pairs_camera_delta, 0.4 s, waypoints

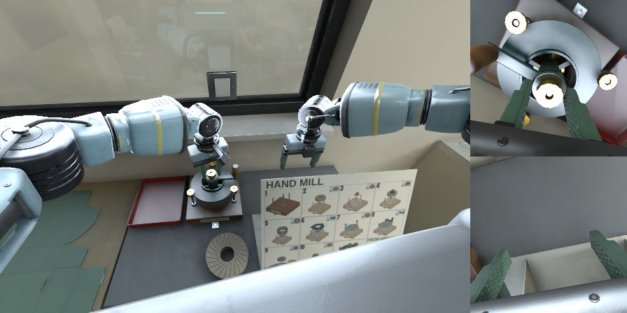R 218 29 640, 1 72 70, 100 -7 6, 97. L -80 54 619, 0 71 71, -91 29 -29, 40. Base. Head -12 45. Camera 1434, 0 -71 -71

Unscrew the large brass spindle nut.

R: position x=+0 y=+0 z=+0 | L: position x=+0 y=+0 z=+0 rotation rx=+0.0 ry=+33.8 rz=+33.3 | base forward=+0 left=+0 turn_left=+0.0 | head pan=+0.1 tilt=+0.0
